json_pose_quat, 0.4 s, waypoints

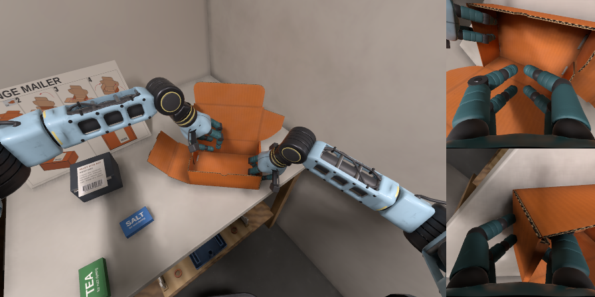R 490 -163 32, 32 22 -92, 12 95 27, 7, tips 18 -14 130, 19 10 128, -19 10 127, -19 -13 129. L 543 -19 138, 16 -46 -87, 8 89 -46, 7, tips 18 12 130, 19 -12 130, -19 -12 130, -19 12 131. Base. Head -6 48. Camera 131 -8 567, 66 -7 -75, -10 -100 0
{"right": {"position": [0.490, -0.163, 0.032], "rotation": [0.153, 0.083, 0.977, 0.127], "gripper": 0.007, "thumb": [0.018, -0.014, 0.130], "index": [0.019, 0.010, 0.128], "middle": [-0.019, 0.010, 0.127], "ring": [-0.019, -0.013, 0.129]}, "left": {"position": [0.543, -0.019, 0.138], "rotation": [0.088, 0.018, 0.967, -0.237], "gripper": 0.007, "thumb": [0.018, 0.012, 0.130], "index": [0.019, -0.012, 0.130], "middle": [-0.019, -0.012, 0.130], "ring": [-0.019, 0.012, 0.131]}, "base": [0.000, 0.000, 0.000], "head": [-0.099, 0.839]}

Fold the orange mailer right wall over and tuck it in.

{"right": {"position": [0.491, -0.163, 0.030], "rotation": [0.152, 0.084, 0.977, 0.127], "gripper": 0.000, "thumb": [0.018, -0.011, 0.129], "index": [0.019, 0.006, 0.127], "middle": [-0.019, 0.004, 0.125], "ring": [-0.019, -0.010, 0.129]}, "left": {"position": [0.541, -0.078, 0.138], "rotation": [0.066, -0.019, 0.906, -0.418], "gripper": 0.008, "thumb": [0.018, 0.013, 0.130], "index": [0.019, -0.012, 0.131], "middle": [-0.019, -0.012, 0.131]}, "head": [-0.100, 0.838]}
